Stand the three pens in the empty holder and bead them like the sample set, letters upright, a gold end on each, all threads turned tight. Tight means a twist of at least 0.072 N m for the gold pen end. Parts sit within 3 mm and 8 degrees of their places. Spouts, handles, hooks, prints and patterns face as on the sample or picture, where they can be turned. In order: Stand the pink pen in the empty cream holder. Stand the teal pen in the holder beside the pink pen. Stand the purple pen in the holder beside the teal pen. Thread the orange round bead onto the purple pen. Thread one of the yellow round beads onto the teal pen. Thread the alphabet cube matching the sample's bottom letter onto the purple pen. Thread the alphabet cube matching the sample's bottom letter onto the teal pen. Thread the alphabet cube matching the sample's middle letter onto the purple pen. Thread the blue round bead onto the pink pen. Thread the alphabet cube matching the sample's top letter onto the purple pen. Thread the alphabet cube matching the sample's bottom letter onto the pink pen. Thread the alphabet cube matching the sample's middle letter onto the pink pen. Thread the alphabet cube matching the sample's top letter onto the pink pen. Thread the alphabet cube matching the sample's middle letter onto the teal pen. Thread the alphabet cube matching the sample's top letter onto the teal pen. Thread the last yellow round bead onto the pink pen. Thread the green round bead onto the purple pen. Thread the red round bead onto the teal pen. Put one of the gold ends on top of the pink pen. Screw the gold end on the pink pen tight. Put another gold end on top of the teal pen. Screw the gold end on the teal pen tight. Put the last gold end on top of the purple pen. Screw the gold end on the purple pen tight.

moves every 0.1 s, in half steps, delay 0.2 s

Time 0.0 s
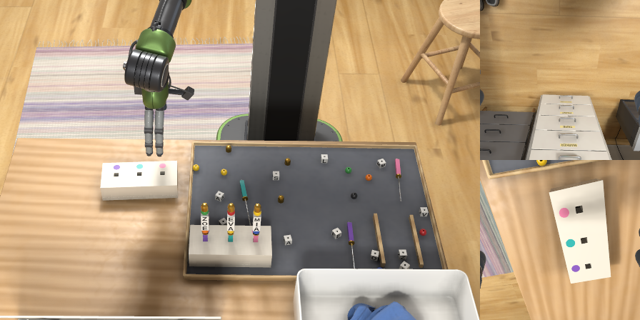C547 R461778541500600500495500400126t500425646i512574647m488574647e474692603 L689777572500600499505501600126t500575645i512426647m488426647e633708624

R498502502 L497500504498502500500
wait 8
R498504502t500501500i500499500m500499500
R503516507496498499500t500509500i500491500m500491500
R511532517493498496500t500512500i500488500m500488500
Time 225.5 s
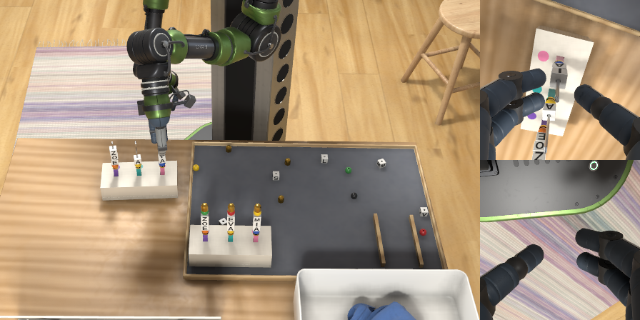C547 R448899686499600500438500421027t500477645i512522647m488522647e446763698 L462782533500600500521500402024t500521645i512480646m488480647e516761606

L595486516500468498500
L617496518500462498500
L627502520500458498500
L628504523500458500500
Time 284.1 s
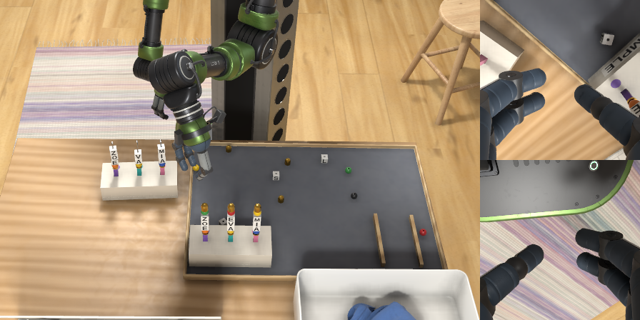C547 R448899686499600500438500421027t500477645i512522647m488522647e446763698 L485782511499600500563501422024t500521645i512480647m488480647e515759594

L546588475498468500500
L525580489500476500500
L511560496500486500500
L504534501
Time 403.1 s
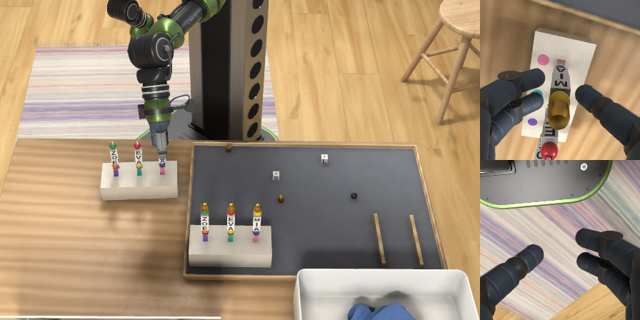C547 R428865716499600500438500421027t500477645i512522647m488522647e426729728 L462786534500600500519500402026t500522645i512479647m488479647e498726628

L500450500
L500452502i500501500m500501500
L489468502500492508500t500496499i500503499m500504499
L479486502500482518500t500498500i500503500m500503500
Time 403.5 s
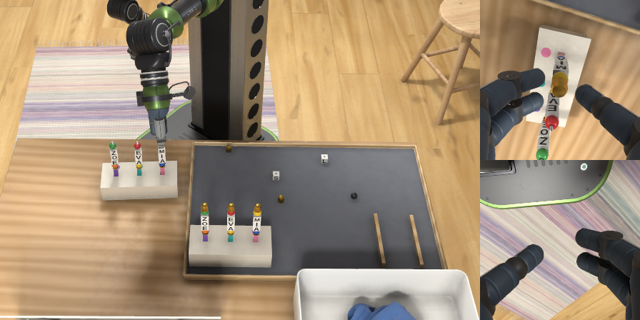C547 R428865716499600500438500421027t500477645i512522647m488522647e426729728 L462776534500600500519500402026t500522645i512479647m488479647e498726628

L471498500501474527500t500497499i500503499m500503499
L468502497502470531500t500501500i500499500m500501500
L466500497502468531500t500500501i500500501
L468498495502468531500i500500501
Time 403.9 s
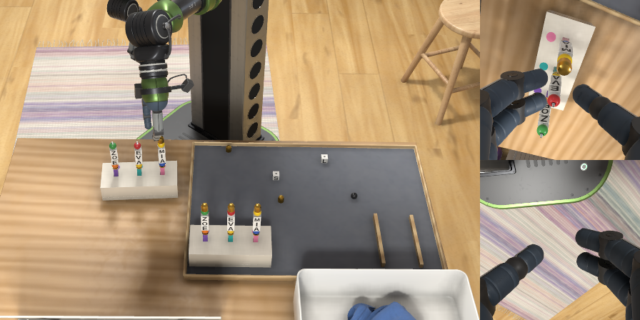C547 R428865716499600500438500421027t500477645i512522647m488522647e426729728 L459772534491600500528503404021t500520645i512481646m488482647e498726628

L468496495504468531500
L471494494504468531500
L471494492504466531500
L473492490504466529500
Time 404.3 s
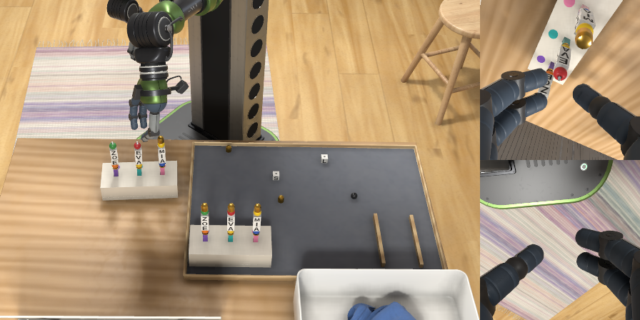C547 R428865716499600500438500421027t500477645i512522647m488522647e426729728 L452772533472596498545511411021t500520646i512481647m488482647e498726627

L473490490504468529500
L474490488504468529500
L476490487504466529500
L478488487504466527500
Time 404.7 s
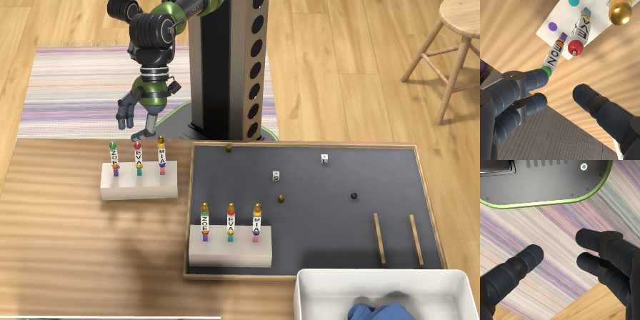C547 R428865716499600500438500421027t500477645i512522647m488522647e426729728 L446770531455589493559524423021t500520646i512482647m488482647e498725626

L481486486504466527500
L482486486506466528500
L485486485506466528500
L487486483506466528500
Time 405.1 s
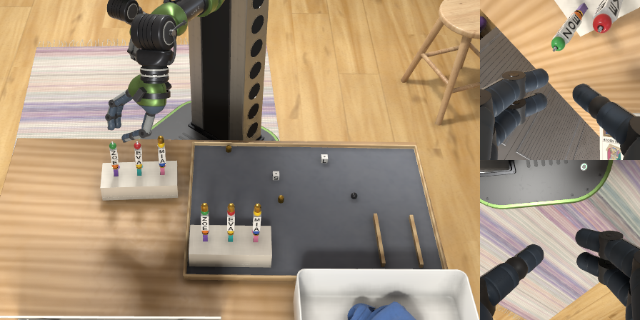C547 R428865716499600500438500421027t500477645i512522647m488522647e426729728 L441768528442580484569537438021t500520646i512482647m488482647e498725626

L490486481506466528500
L492486482506466528500
L493486482507466526500
L494486480509466526500
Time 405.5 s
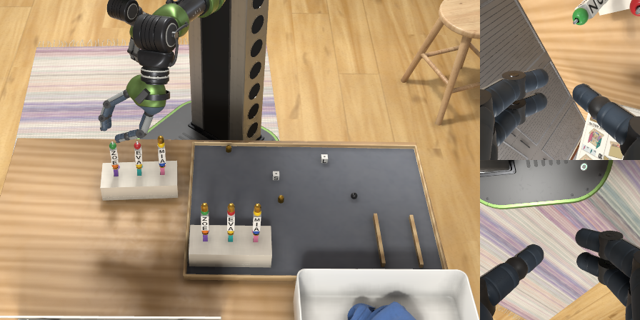C547 R428865716499600500438500421027t500477645i512522647m488522647e426729728 L439765525433570474572552455021t500520646i512482647m488482647e498725625

L496486481509466526500
L498488481509466526500
L502488482509464524500
L504488480511464525500
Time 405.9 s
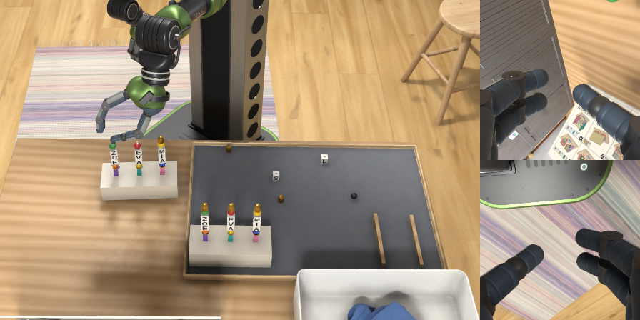C547 R428865716499600500438500421027t500477645i512522647m488522647e426729728 L437762520429560462570566474021t500520646i512482647m488482647e498725625

L506488481511464525500
L506490481511466525500
L508490481510464522500
L510492482512464523500
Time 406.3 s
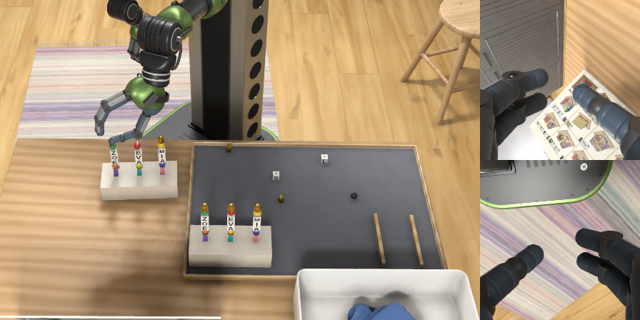C547 R428865716499600500438500421027t500477645i512522647m488522647e426729728 L437759516430552450562578494021t500520646i512482647m488482647e499725624

L512492482512464523500
L514494482512464523500
L515496485512464523500
L515498485514466523500
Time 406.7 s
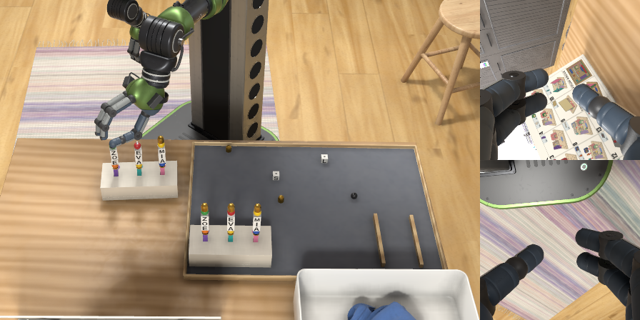C547 R428865716499600500438500421027t500477645i512522647m488522647e426729728 L439757512436546439549586513021t500520646i512482647m488482647e499725624

L517498487514466523500
L519498488514464523500
L520500490514464521500
L520502490514464521500
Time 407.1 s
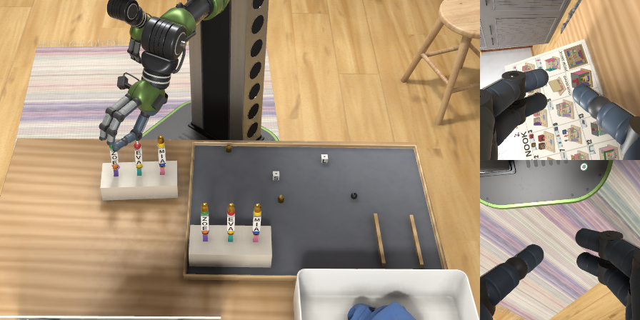C547 R428865716499600500438500421027t500477645i512522647m488522647e426729728 L442756509444543429532590530021t500520646i512482647m488482647e499725623

L520504492516464522500
L522506492516464522500
L522506494516464520500
L521506496516466520500
